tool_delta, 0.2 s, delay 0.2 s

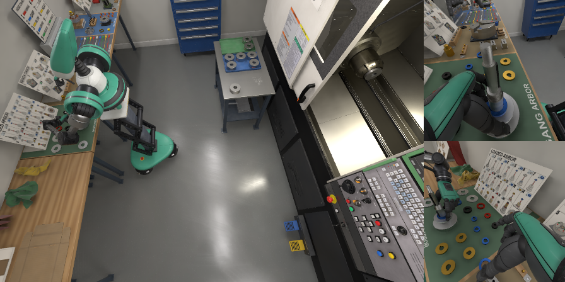R -1292 1165 1090, 34 86 -38, -75 0 -66, 72, tips 15 -12 123, 15 105 124, 6 44 75, -10 40 66, -21 39 60. L -1195 1288 812, 47 87 16, 33 -1 -94, 57, tips 15 3 124, 15 -95 125, 6 -44 74, -10 -40 65, -21 -39 59. Base. Camera 1361, -2 90 43, 100 2 0

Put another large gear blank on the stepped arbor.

Rt500500500i501500501m500499500r500500500l500500500 L474502465501500498501t500500500i500500500m500500500r500500501l501500500 B500500500
